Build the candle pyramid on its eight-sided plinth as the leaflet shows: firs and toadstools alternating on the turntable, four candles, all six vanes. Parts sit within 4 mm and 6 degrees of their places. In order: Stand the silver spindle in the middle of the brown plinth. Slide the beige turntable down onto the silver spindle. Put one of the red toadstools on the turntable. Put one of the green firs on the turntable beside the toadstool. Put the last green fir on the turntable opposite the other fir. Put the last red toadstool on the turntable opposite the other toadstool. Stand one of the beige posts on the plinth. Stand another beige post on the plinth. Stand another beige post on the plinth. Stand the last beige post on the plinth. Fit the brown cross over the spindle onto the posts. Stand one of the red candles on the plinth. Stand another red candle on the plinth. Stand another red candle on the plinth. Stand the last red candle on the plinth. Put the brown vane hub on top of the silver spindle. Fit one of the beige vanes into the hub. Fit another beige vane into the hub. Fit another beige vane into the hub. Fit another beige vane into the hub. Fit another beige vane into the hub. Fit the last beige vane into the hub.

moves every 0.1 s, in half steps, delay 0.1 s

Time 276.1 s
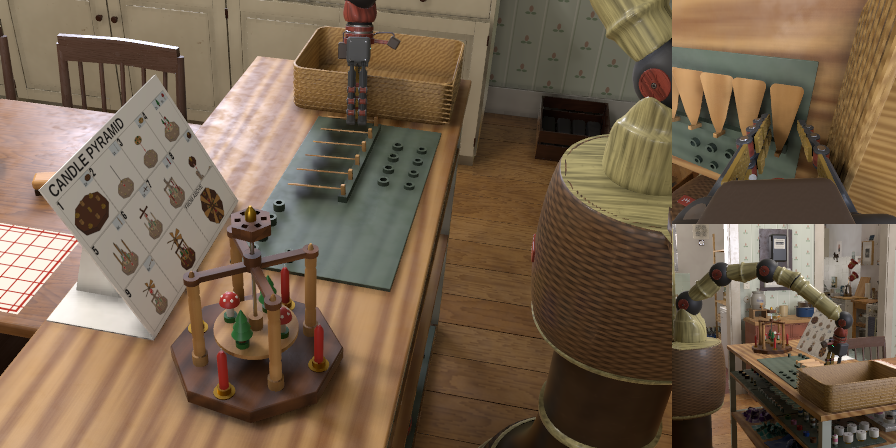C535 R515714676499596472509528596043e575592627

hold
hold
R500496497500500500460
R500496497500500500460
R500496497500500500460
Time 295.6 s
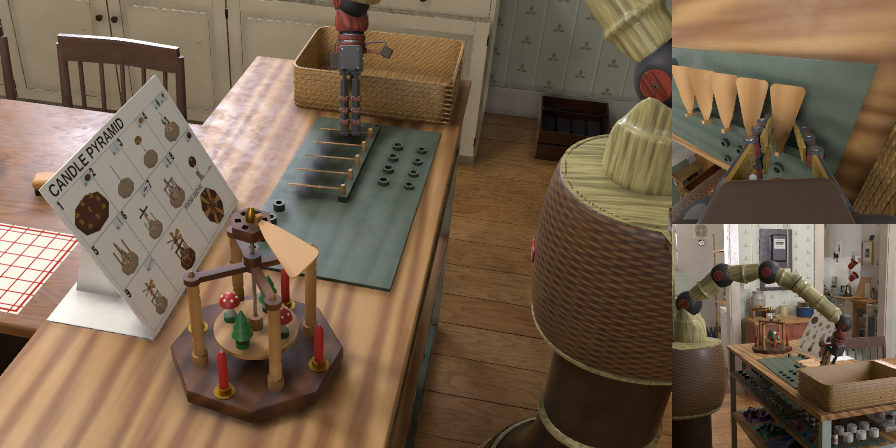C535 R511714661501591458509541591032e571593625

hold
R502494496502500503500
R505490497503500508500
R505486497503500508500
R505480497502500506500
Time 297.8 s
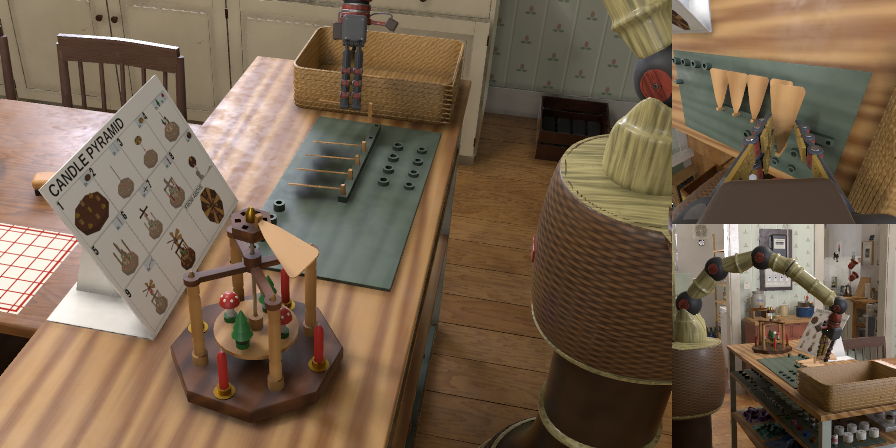C535 R510693655496592461506539592031e576575617

R466446391499494498500
R466456387499492498500
R463460386498492501500
R463460386498492501500
R464460385497494500500
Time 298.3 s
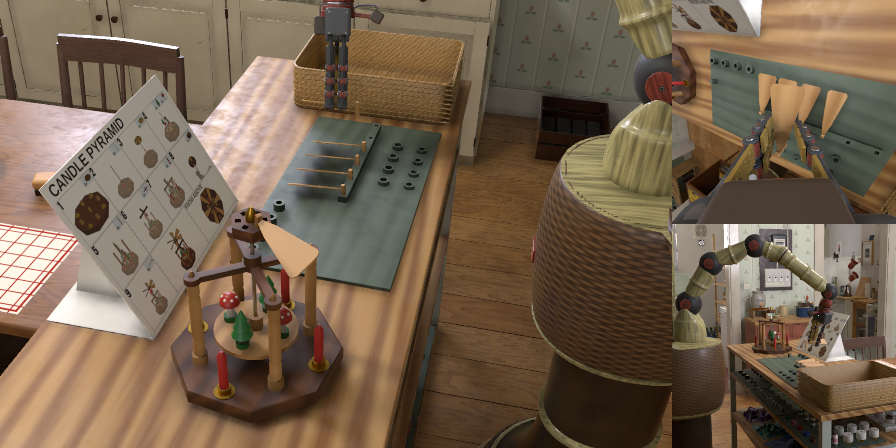C535 R502681629499592461500539592031e575562599

R466460384497492500500
R464460385498492501500
R464460385500494500500
R464460385500494500500
R463458386498492501500
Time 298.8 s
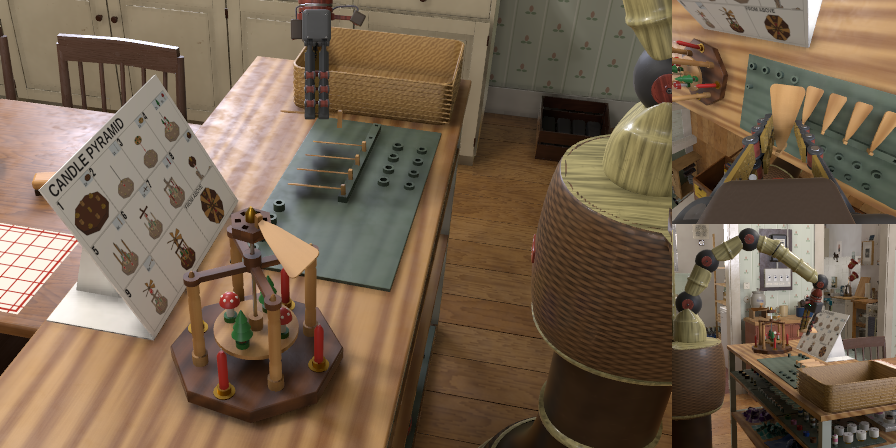C535 R492671599501592461494539592031e573554583

R463460386498492501500
R464460388498492501500
R466460387498492501500
R467460388498494501500
R465460390498494501500
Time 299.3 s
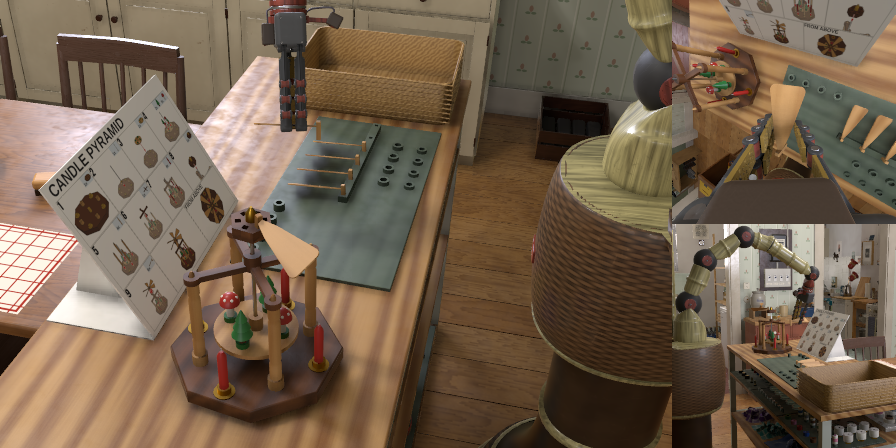C535 R481660565504592462487538591031e571551568

R464460391498492501500
R465460390497492500500
R465460390497494500500
R465460390498494501500
R465460390498492501500
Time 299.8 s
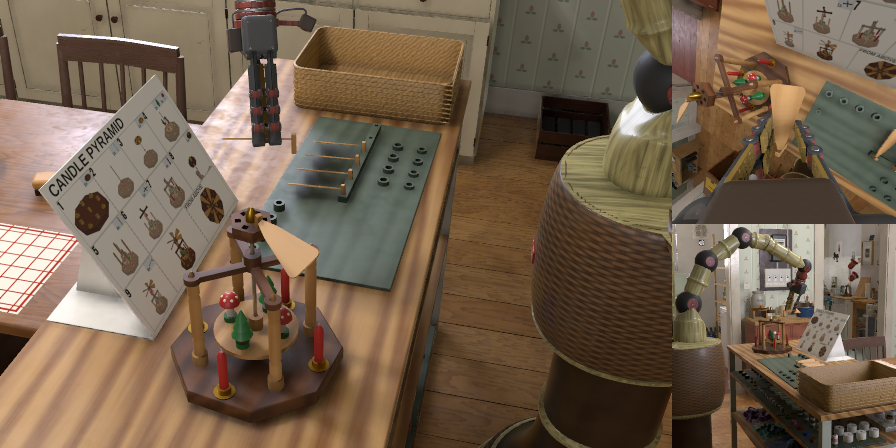C535 R472651534507592462481539590031e567551555

R465460390498492501500
R465460390498494501500
R465462390498494501500
R466468391498494501500
R469478395498494501500
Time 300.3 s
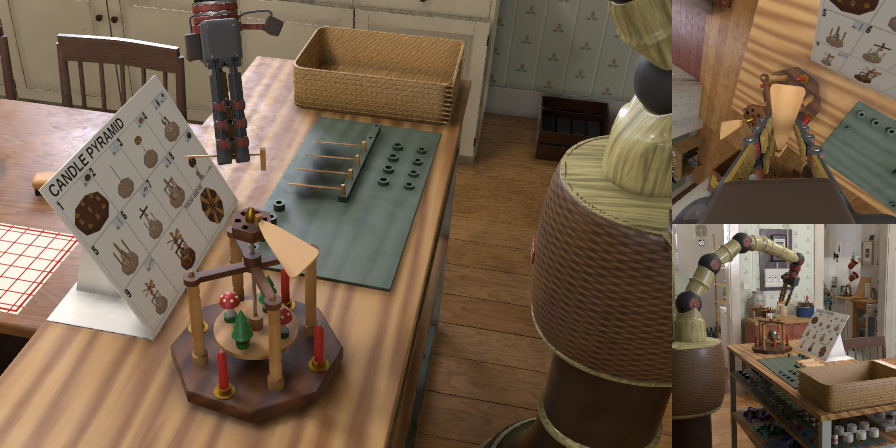C535 R462641503510592463475538589031e559557542

R475494410498494501500
R480512431498496501500
R488522459497498502500
R497524482
R503516498498500501500
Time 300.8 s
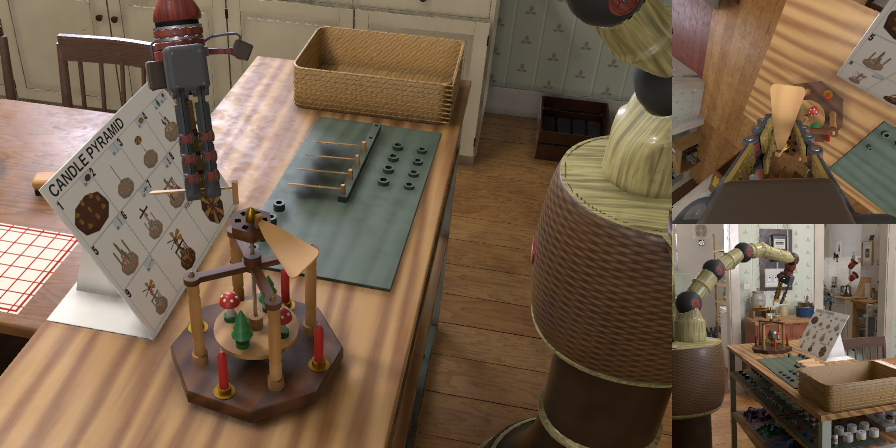C535 R455642481511592463471538588031e550569531

R504506502
hold
hold
R504498502
hold
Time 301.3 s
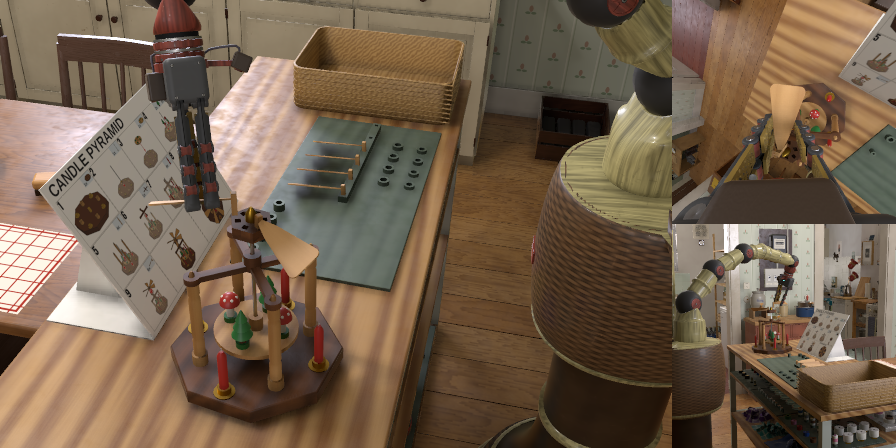C535 R454644480511592463470539587031e550570530

hold
hold
R505496504
R507496507
R506494508
hold
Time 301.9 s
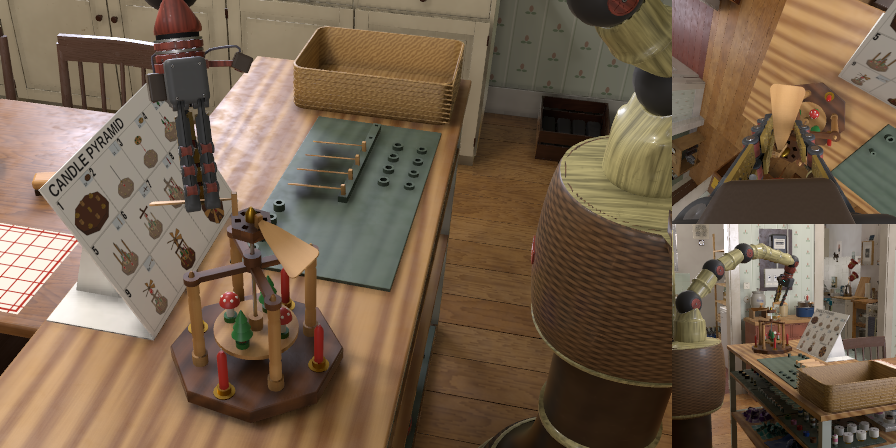C535 R455645481511592463470539587031e550569531

R504496502
hold
hold
hold
hold
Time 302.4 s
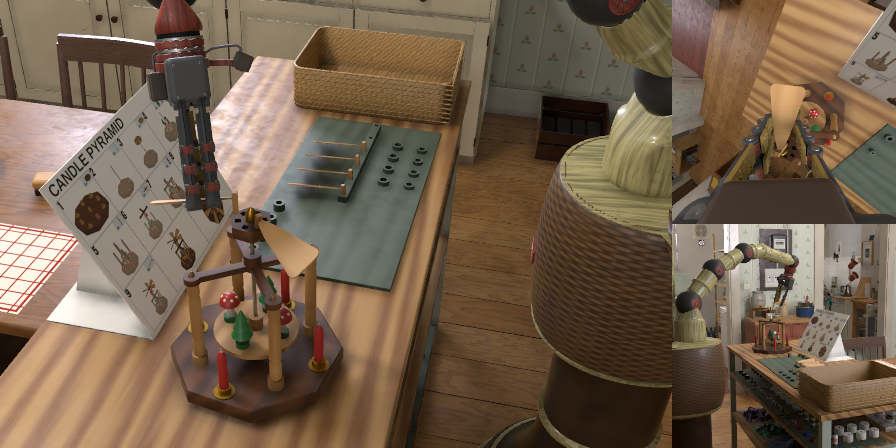C535 R455645481511592463470539587031e550569531

hold
R507500503
R507502503
R506504501
R506506501
R504506502
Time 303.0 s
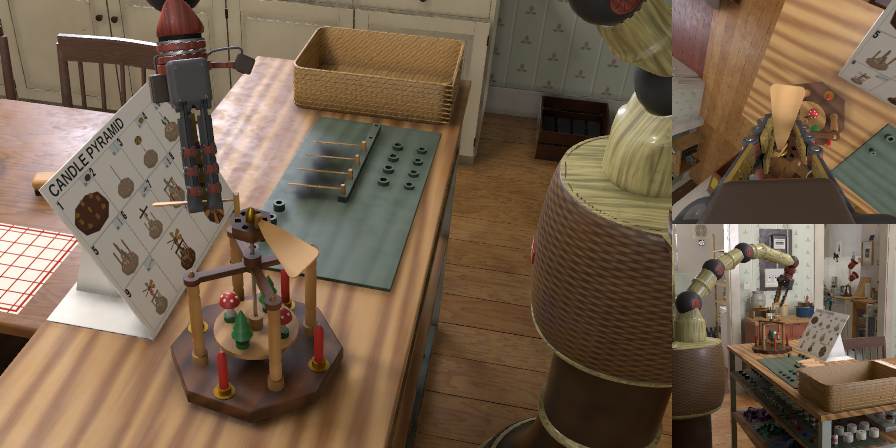C535 R455646481511592463470539587031e551569531

R504502502498500501500
R504502502
R504504502
R504504502
R504504502
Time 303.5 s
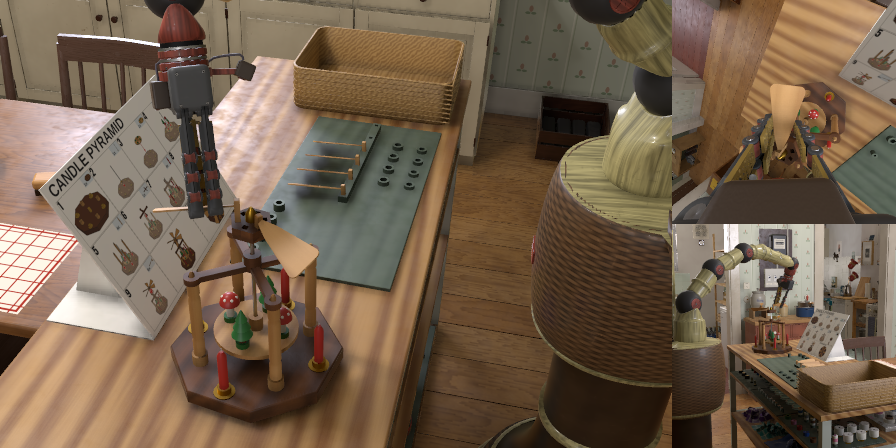C535 R455648481511592462470539587031e551569531

R504502502
hold
hold
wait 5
R504502502500500497500
R502508503500500493500
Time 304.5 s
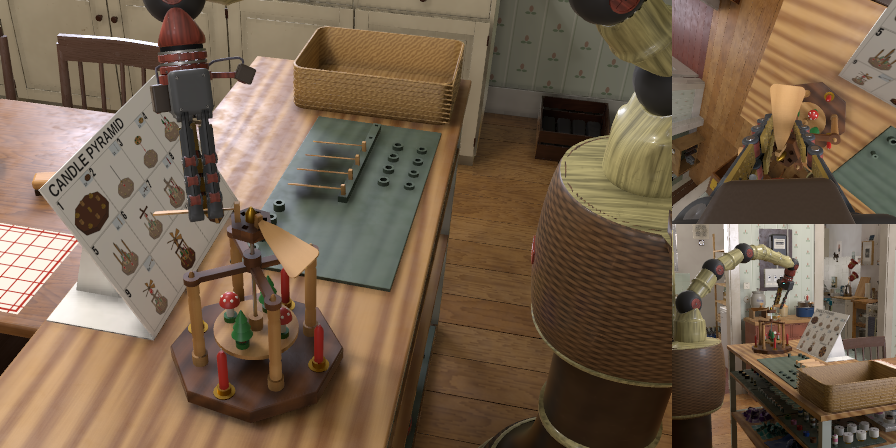C535 R455649481511592462470539587031e550569531

R501512504500500493500
R500508503499502496513
R504502502
hold
hold
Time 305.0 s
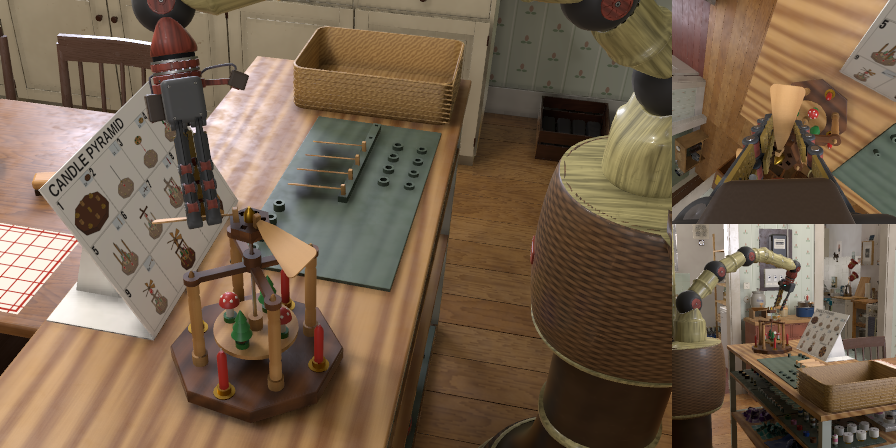C535 R455652482515591462473541587031e547573531

R504496502
hold
hold
hold
hold
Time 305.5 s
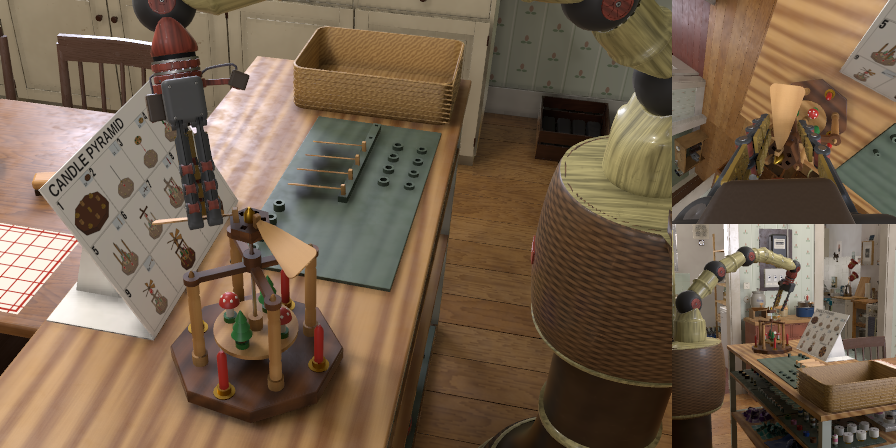C535 R455652482515591462473541587044e547574531

hold
R502486506
R500474510
R499454513
R502442513
R506446515
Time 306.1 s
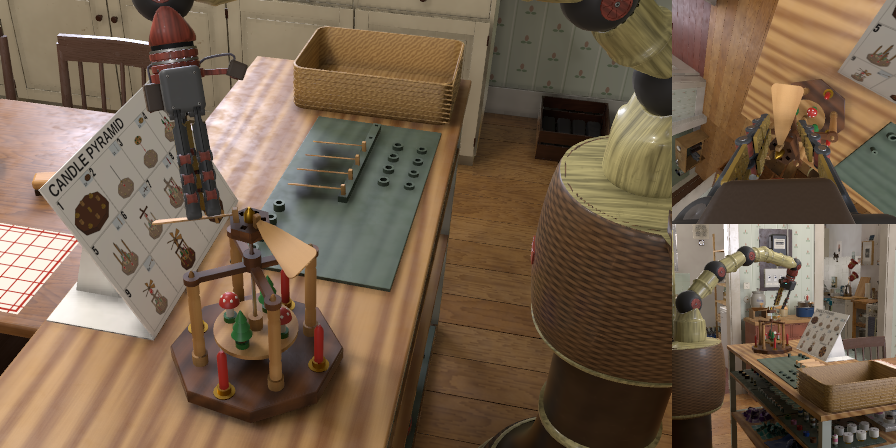C535 R454649483515591462473540587044e547573532

R511462522
R519480543499502498500
R527496569499504498500
R534514596500506500500
R539524610500508500500
